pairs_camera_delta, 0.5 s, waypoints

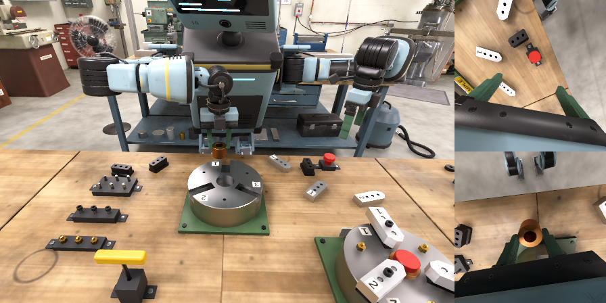R -26 -23 759, -1 84 55, 99 -4 9, 47. L 372 -71 695, -1 84 54, 68 -39 62, 110. Base. Camera 480, 2 -84 -54

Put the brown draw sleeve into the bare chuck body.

R: position x=+13 y=+11 z=-116 rotation rx=+0.0 ry=+0.1 rz=+0.0 grip=-10 | L: position x=+0 y=+0 z=+0 | base forward=+0 left=+0 turn_left=+0.0
